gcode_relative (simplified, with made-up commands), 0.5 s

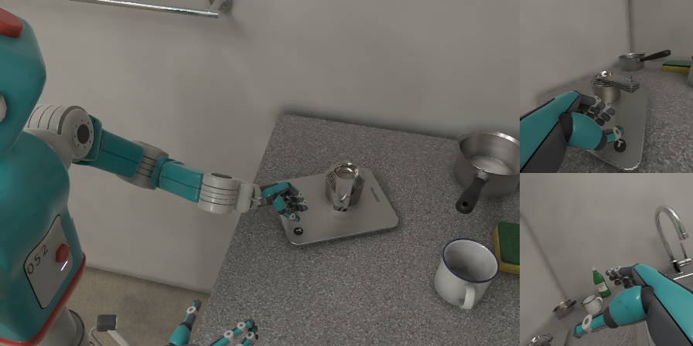R 363 -67 233, 30 95 -3, 93 -29 24, 63, tips 10 -8 81, 14 69 82, 3 70 83, -8 70 80, -19 69 68. L 397 263 66, 72 -7 -69, -25 -95 -17, 14, tips 9 -19 82, 14 -43 83, 2 -43 83, -8 -44 80, -19 -45 72. Camera 481 -355 752, -18 70 -69, 97 25 0

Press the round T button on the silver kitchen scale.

T2 G91 G1 X-1.8 Y-5.2 Z-9.9 A11.9 B3.4 C-4.0 S14.4
